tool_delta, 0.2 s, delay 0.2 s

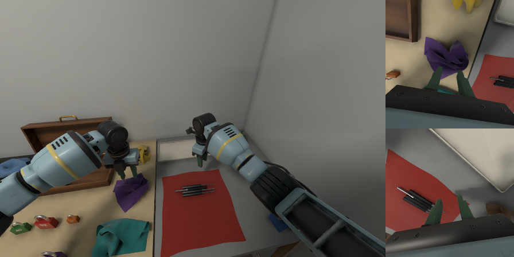R 45 505 466, 0 100 -1, 51 0 86, 36. L -254 479 368, 0 100 0, 99 0 14, 36. Base. Head -7 34. Camera 1401, 0 57 82, 100 0 0

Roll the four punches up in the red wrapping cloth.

R485510501500500528500 L509529504500500500500 B500500500
